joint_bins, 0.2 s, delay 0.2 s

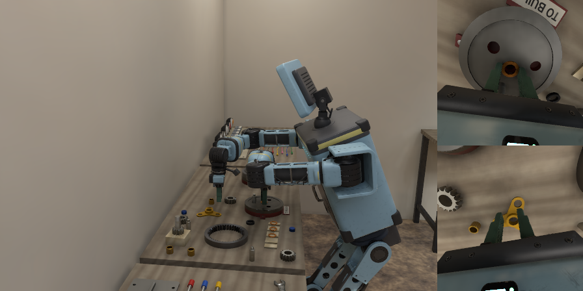R joints 107 25 -89 89 85 -89 67, 527 -106 80, 0 0 -100, 6 100 0, 27. L joints 105 -13 -96 92 -97 86 -72, 316 -153 48, 0 0 -100, -6 100 0, 31. Torso joints 442. Base. Camera 499 1764 831, 2 -97 -26, -100 -1 -1

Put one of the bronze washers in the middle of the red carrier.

128 128 128 128 128 128 128 104 128 128 128 128 128 128 129 95 128 128 128 128
